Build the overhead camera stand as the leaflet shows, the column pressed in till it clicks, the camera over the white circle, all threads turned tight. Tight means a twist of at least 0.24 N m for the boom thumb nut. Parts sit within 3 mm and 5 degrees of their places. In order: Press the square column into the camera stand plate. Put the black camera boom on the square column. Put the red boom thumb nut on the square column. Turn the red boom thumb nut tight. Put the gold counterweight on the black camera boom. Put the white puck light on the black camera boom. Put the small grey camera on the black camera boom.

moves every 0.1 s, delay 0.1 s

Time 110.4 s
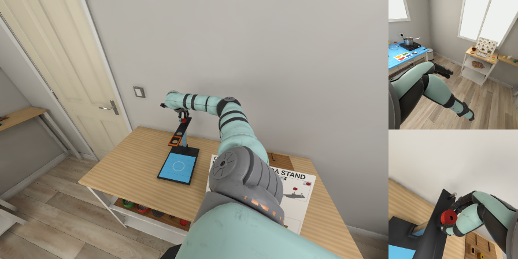C537 R484612423499600500573501568029t513518604i518560605m503560605e525561360 L367531219464565567582487556081t513510603i518411604m503411605e444495142 E440537

R501497497500529498500t500505499i500497499m500498499
R501497497500513498500t500499500i500500499m500500499
R501498497500494499500i500501500m500501500
R501498497500475500500t500499500i500502500m500502500
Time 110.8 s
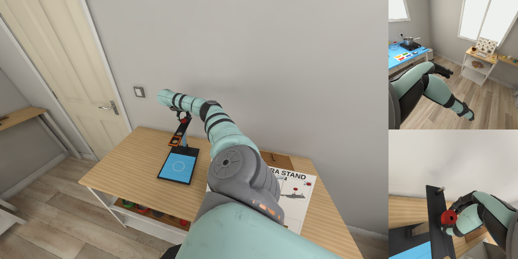C537 R484612423501600499586500552032t513517604i518561605m503561605e518563360 L367531219465565567582487556081t513510603i518411604m503411605e444495141 E440537

R501498498500460500500t500498500i500502500m500502500
R501498498500451500500t500497500i500503500m500503500e546485498
R501498499500447501500t500497500m500503500
R500498499499445501500
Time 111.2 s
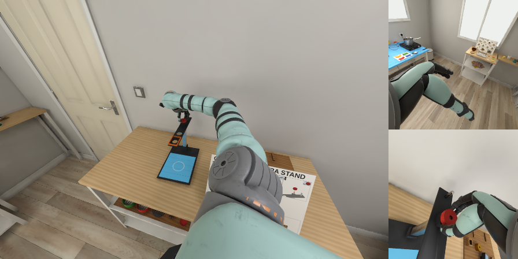C537 R484612423501600500533500594038t513514604i518564605m503564605e537557359 L367531219465565567582487556081t513510603i518411604m503411605e444495142 E440537

R500497499499444501500
R500497498499444501500
R501497498500446501500
R501497500500449502500t499500500
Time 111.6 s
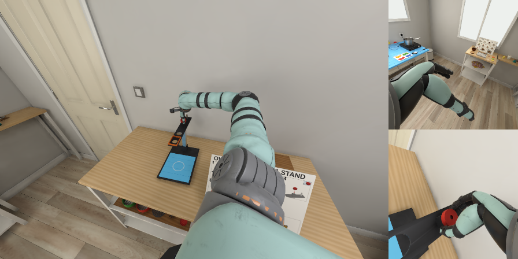C537 R483612423502600499461502592039t513513604i518565605m503565605e548551356 L366531219465565567582487556081t513510603i518411604m503411605e443495142 E440537

R501497501500453502500
R500497501501457502500i500501500
R500498500500467502500t500505500i500496500m500495500
R500499499500483501500
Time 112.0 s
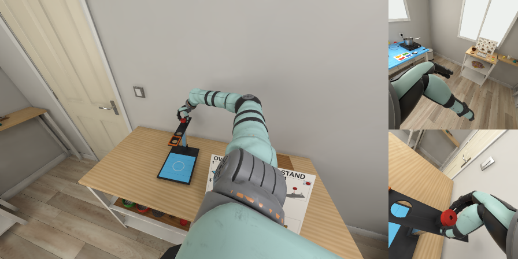C537 R483612423500600500409500542038t513514604i518565605m503564605e546559356 L366531219465565567582487556081t513510603i518411604m503411605e443495142 E440537

R500498499500502500500t500505500i500496500m500495500
R500497498500522499500t500499500i500496500m500495500
R500498498500537499500t500499500i500501500m500495500
R500498497500545500500t501503500i499499500m500499500
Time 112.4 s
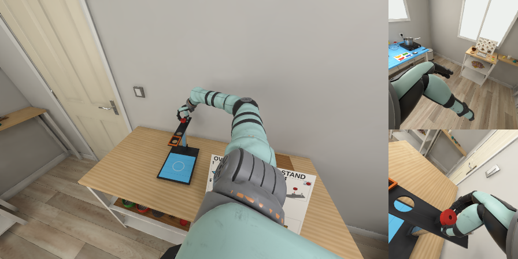C537 R483612423501600499419502559032t512516605i518561605m503560606e548554355 L366531219465565567582487556081t513510603i518411604m503411605e443495142 E440537

R501498497500548500500t501508499i499496499m500499499
R501498498501552500500t501513498i499493499m500496498
R501498500501555500500i500492499
R501497500501555500500
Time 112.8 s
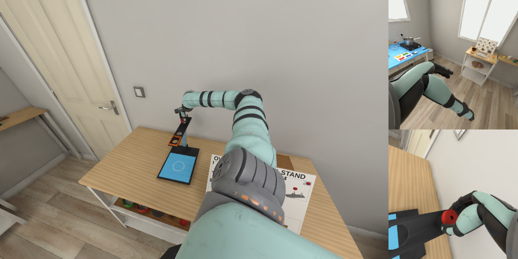C537 R484612423500600498492502600029t513519604i518561605m503561605e545552357 L366531219465565567582487556081t513510603i518411604m503411605e444495142 E440537

R501497499501555499500t501511497i500492498m500493498
R501498499501555498500
R501497498501553498500
R501497498501547498500
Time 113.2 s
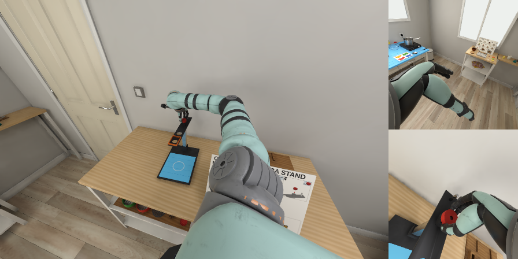C537 R484612423499600499568501574029t513518604i518560605m503560605e527560360 L367531219464565567582488556081t513510603i518411604m503411605e444495142 E440537

R501497497500536498500
R501496496500519499500
hold
R501497497
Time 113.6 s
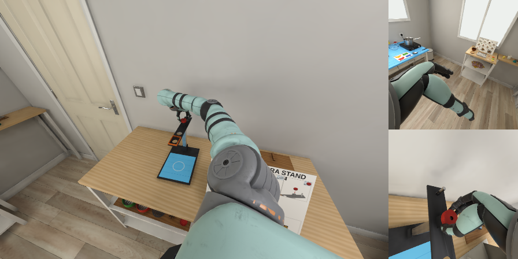C537 R484612423500600500588500547029t513518604i518560605m503560605e517562359 L367531219465565567582487556081t513510603i518411604m503411605e444495141 E440537

hold
hold
R500497497500501499500t499508498i499496499m501497499
R500497497500499500500t500502500i500499500m500499500
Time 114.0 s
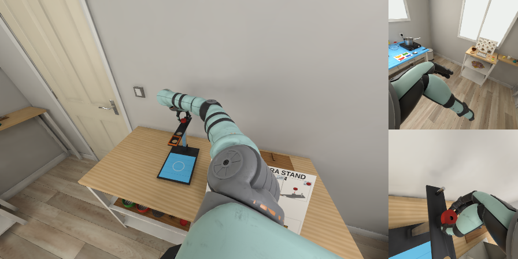C537 R484612423500600500588500547029t514518604i518560605m503560605e516562359 L367531219465565567582487556081t513510603i518411604m503411605e444495141 E440537

R501497497500488500500t500499500i500501500m500501500
R501497497500475500500t500498500i500501500m500501500
R501497498500461500500t499498500i500501500m500502500
R501497498500451500500t499497500i500502500m500503500
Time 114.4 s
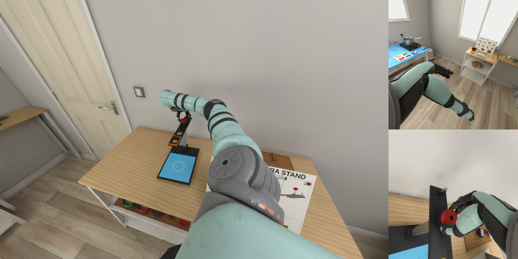C537 R484612423501600500573499569033t514517604i518562605m503562606e528560360 L367531219465565567582487556081t513510603i518411604m503411605e444495142 E440537

R501498498499447501500i500502500
R500498499499446501500e540479492
R500498499500445501500
R500498499499445501500m500501500
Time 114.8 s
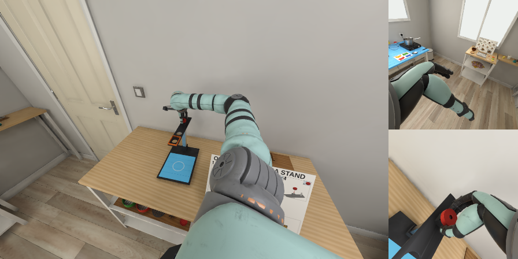C537 R483612423501600500501500600038t513514604i518564605m503564606e544553357 L366531219465565567582487556081t513510603i518411604m503411605e443495142 E440537

R501497499499447501500t500499500
R501497500500451502500
R501497501501458502500i500501500
R500497501500466502500t499502500i499499500m500498499
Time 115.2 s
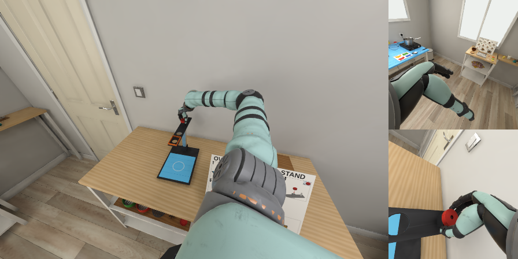C537 R484612423501600500425501567039t513513604i518565605m503565606e549553356 L366531219465565567582487556081t513510603i518411604m503411605e443495142 E440537

R500498500500479501500t499505500i499496500m500494499
Rm500495500
R500498498500508500500t500504500i500496500m500496500
R500497498500523500500t500499500i500498500m500496500
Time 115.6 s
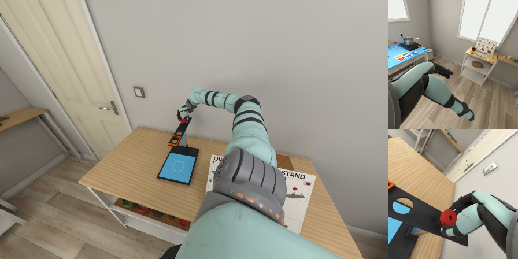C537 R483612423501600500415500553032t512516604i518562605m503561605e548555355 L366531219465565567582488556081t513510603i518411604m503411605e443495142 E440537

R501498498500535500500t501503500m500499500
R500498498499542500500t501508499i500496499m500498499
R500498498500547500500t501512498i500493499m501497499
R501498499501552499500m501495499
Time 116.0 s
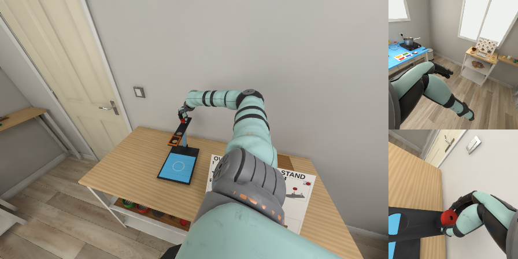C537 R483613423500600498465502594030t512519604i518561605m503561605e547550356 L366531219465565567582487556081t513510603i518411604m503411605e444495142 E440537

R501497500501554499500t501511497i499491498m500493498
R501497499501555499500t501510498
R501498499501555499500t501511498i499492498
R501497498501554499500
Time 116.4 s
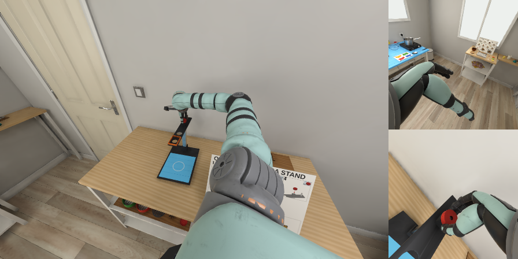C537 R484613423499600499545501589029t513518604i518560605m503560605e534557359 L367531219465565567582487556081t513510603i518411604m503411605e444495142 E440537

R501497497500549498500i500493499
R501497497500539498500
R501497497500525499500
R501497497500511499500
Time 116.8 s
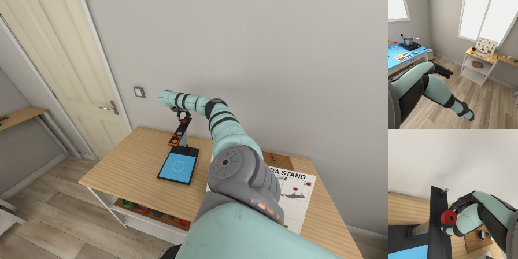C537 R484612423500600500587500549029t513518604i518559605m503560605e518561360 L367531219465565567582487556081t513510603i518411604m503411605e444495141 E440537

hold
hold
hold
R500497497500501500500t500506499i499497499m500497499
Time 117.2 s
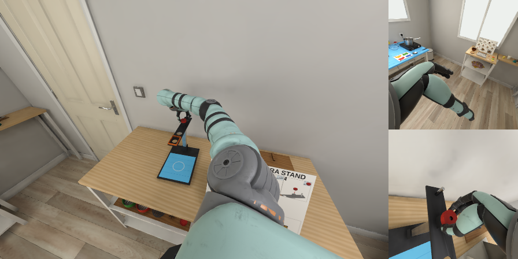C537 R484612423500600500588500547029t513518604i519560605m503560605e516562359 L367531219465565567582488556081t513510603i518411604m503411605e444495141 E440537

Rt499500500i499500500m500499500
Rt500499500i500501500m500501500
R500495497t500498500i500501500m500502500
R500487497t500498500i500502500m500502500
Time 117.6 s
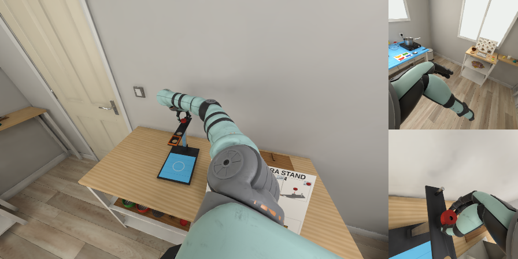C537 R484612423501600500589500546032t513516605i518561605m503561605e516561360 L367531219465565567582487556081t513510603i518411604m503411605e444495141 E440537

R498480494500497500500t500497500i500502500m500503500
R490485483500486500500t500495500i500506500m500505500
R482495470500474500500i500505500
R478501463500469500500
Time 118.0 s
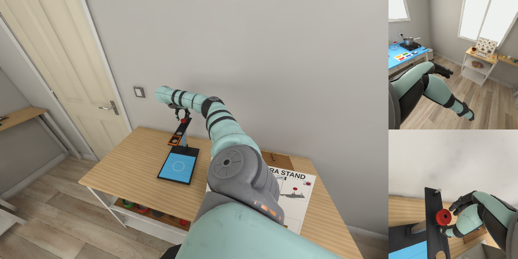C537 R479607417501600500577499564042t513512605i518567605m503566605e523558360 L367531219465565567582487556081t513510603i518411604m503411605e444495142 E440537

R477503462499468500500
R476504462499467500500
R476506463499468500500
R478513467499472500500
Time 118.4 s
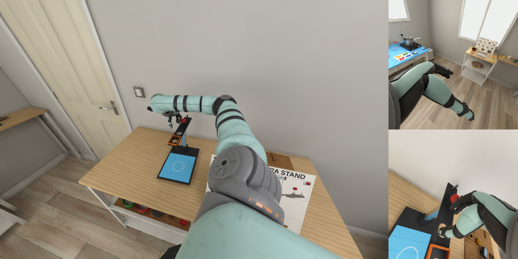C537 R470609403501600501543499590044t513511605i518568605m503567605e531558360 L366531219465565567582487556081t513510603i518411604m503411605e443495142 E440537

R483521473499477500500
R492525484499486500500
R500524493
R505515497
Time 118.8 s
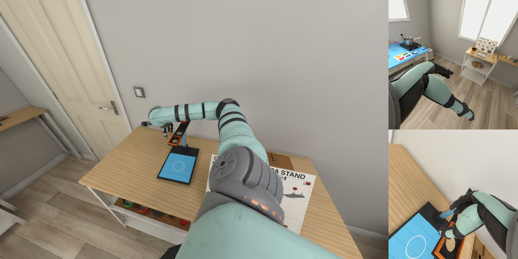C537 R464620393501600500517499599044t513511605i518568605m503567605e533562359 L366531219465565567582487556081t513510603i518411604m503411605e444495142 E440537

R508505498
R507499497
R504497497
R502498498
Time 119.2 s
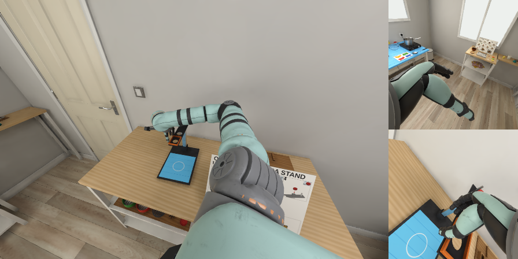C537 R466622393501600500517500599044t513511605i518568605m503567605e534562359 L367531219465565567582487556081t513510603i518411604m503411605e444495142 E440537

hold
Rm501501500
hold
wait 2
R502498499
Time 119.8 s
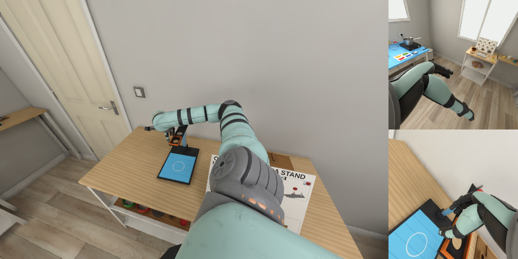C537 R466622393501600500517500599045t513511605i518568605m504568605e535562359 L366531219465565567582487556081t513510603i518411604m503411605e444495142 E440537

hold
R501499499
Rm499500500
hold
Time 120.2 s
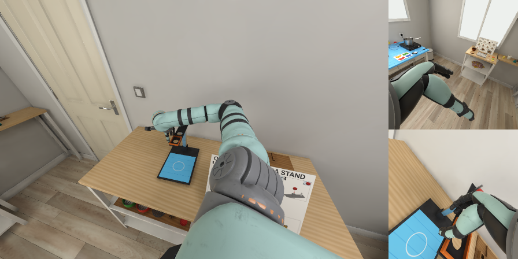C537 R467622393501600500517500599045t513511605i518568605m503568605e535562359 L366531219465565567582487556081t513510603i518411604m503411605e444495142 E440537

R501498499
R500493499
R497486500m500499500
R498477504500498500500
R504469509500494501500
